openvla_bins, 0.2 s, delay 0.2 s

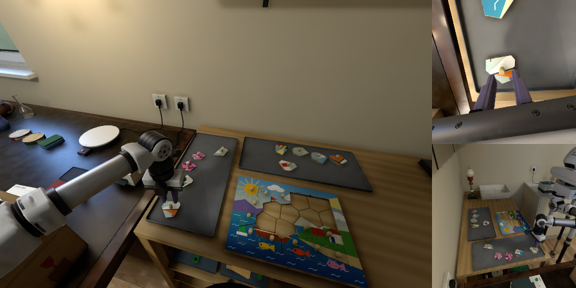R -152 181 569, 0 79 62, 100 4 -5, 27. Base. Camera 561, 0 -78 -62

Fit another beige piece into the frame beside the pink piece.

128 128 128 128 128 128 63 128 128 128
